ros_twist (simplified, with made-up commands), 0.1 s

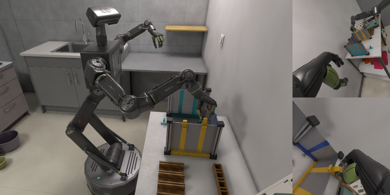R 625 -354 253, 2 -35 -94, 100 -1 2, 7, tips 15 30 124, 16 59 125, 7 45 63, -10 43 56, -22 42 51. L 341 425 387, 22 -26 -94, -60 72 -35, 44, tips 15 -17 124, 23 -76 125, 6 -76 125, -10 -40 66, -21 -39 60. Base. Camera 427 -1115 793, -10 86 -50, 99 12 0

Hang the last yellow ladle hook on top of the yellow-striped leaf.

right_twist: {linear: {x: -0.001, y: 0.005, z: -0.061}, angular: {x: -0.04, y: -0.03, z: 0.05}}
right_gripper: {position: 0.000}
right_thumb: {thumb_x: 0.000, thumb_y: 0.000, thumb_z: 0.000}
right_index: {index_x: 0.000, index_y: 0.000, index_z: 0.000}
right_middle: {middle_x: 0.000, middle_y: 0.000, middle_z: 0.000}
right_ring: {ring_x: 0.000, ring_y: 0.000, ring_z: 0.000}
right_little: {little_x: 0.000, little_y: 0.000, little_z: 0.000}
left_twist: {linear: {x: 0.000, y: 0.000, z: 0.000}, angular: {x: 0.00, y: 0.00, z: 0.00}}
left_gripper: {position: 0.045}
left_thumb: {thumb_x: 0.000, thumb_y: 0.000, thumb_z: 0.000}
left_index: {index_x: 0.000, index_y: 0.000, index_z: 0.000}
left_middle: {middle_x: 0.000, middle_y: 0.000, middle_z: 0.000}
left_ring: {ring_x: 0.000, ring_y: 0.000, ring_z: 0.000}
left_little: {little_x: 0.000, little_y: 0.000, little_z: 0.000}
cmd_vel: {linear: {x: 0.000, y: 0.000}, angular: {z: 0.00}}
